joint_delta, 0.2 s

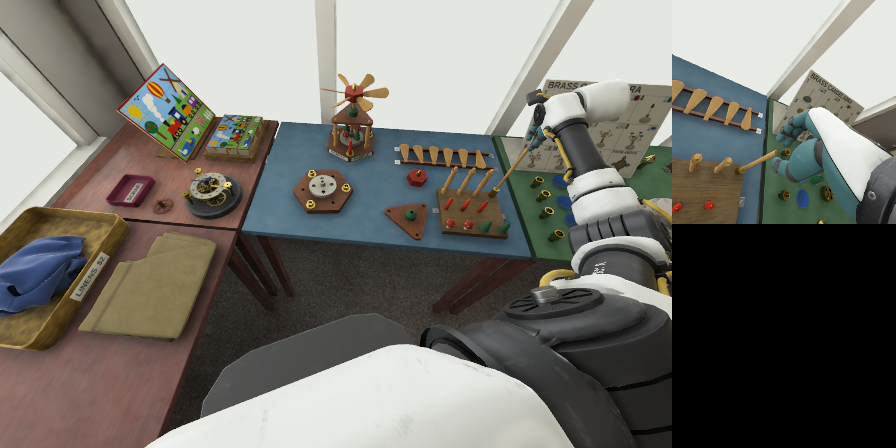R joints 20 62 66 39 -60 28, 436 -740 255, 6 -6 -100, 70 -70 8, 23, tips 15 28 124, 24 66 125, 6 66 125, -10 40 66, -21 39 60. Torso joints 442. Base. Camera 58 -30 732, 52 -18 -83, -32 -95 0

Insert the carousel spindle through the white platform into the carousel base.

R492485485490523498501t500500500i500501500m500500500r499500500l501500500 B500500500
